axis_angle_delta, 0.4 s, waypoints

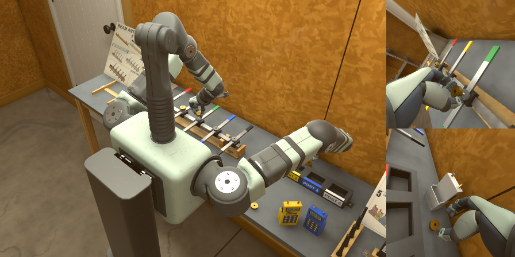R 645 -198 64, -6 8 -99, 76 65 1, 35, tips 12 15 104, 20 63 105, 6 63 105, -9 34 55. L 497 282 108, 0 1 -100, -17 -98 -1, 20, tips 13 -21 104, 20 -55 106, 5 -53 105, -9 -35 52. Base. Camera -374 -527 1031, 55 53 -65, 69 -73 -2

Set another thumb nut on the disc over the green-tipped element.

right position: 0.0 0.0 0.0; gripper: 3.5; thumb: 0.0 0.0 0.0; index: 0.0 0.0 0.0; middle: 0.0 0.0 0.0; ring: 0.0 0.0 0.0
left position: 0.0 0.0 -1.4; rotation: 1.00 0.04 0.02 0.5; gripper: 0.6; thumb: 0.1 -0.4 -0.1; index: -0.1 0.3 -0.1; middle: 0.0 0.2 -0.1; ring: 0.0 0.0 -0.1
base: 0.0 0.0 0.0
